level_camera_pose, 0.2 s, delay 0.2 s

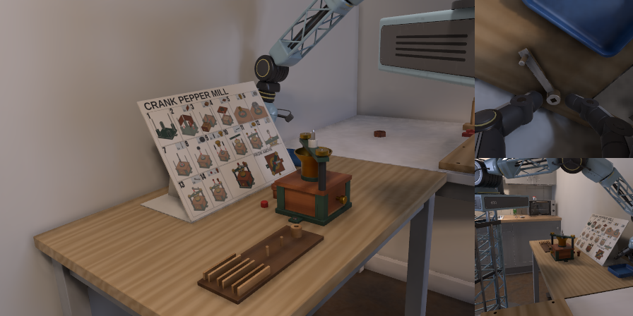R 34 367 1340, -25 97 5, -19 0 -98, 30, tips 0 -28 176, 30 124 157, 0 25 178, -30 124 157. Base. Camera 1212, -2 28 96, 100 6 0
R508592585475597505481500402030t500500500i500500500m500500500r500500500 B500500500

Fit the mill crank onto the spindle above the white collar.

R508592585475597505481500402020t500505500m500495500r500499501
